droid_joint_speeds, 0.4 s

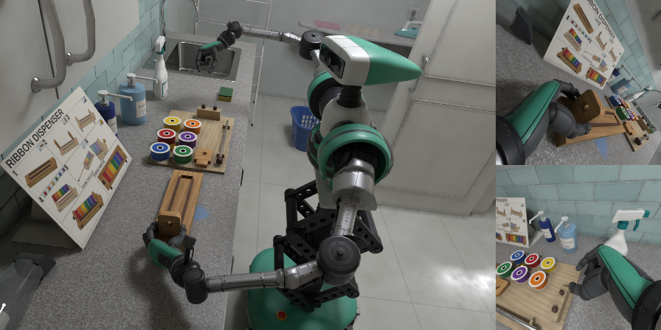R joints -22 110 25 77 151 -55 -5, 551 -409 1112, 0 64 -77, 100 0 0, 16, tips 15 25 124, 15 68 125, 6 44 74, -10 40 66, -22 39 60. L joints 25 70 -26 74 156 -58 -8, 524 364 969, -1 -98 -20, -100 -1 8, 54, tips 17 -12 125, 23 -81 125, 6 -82 125, -10 -43 56, -22 -42 51. Torso joints 249. Base. Camera 366 1059 1725, -3 -81 -59, -99 -5 13

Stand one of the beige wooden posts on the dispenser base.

[0.00, 0.00, 0.00, 0.00, 0.00, 0.00, 0.00, 0.83, 0.000, 0.000, 0.000, 0.000, 0.000, 0.000, 0.000, 0.000, 0.000, 0.000, 0.000, 0.000, 0.000, 0.000, 0.000, 0.00, 0.00, 0.00, 0.00, 0.00, 0.00, 0.00, 0.64, -0.005, 0.050, 0.010, 0.001, -0.027, 0.005, 0.001, -0.025, 0.006, 0.000, 0.000, 0.000, 0.000, 0.000, 0.000, 0.000, 0.000, 0.000, 0.000]
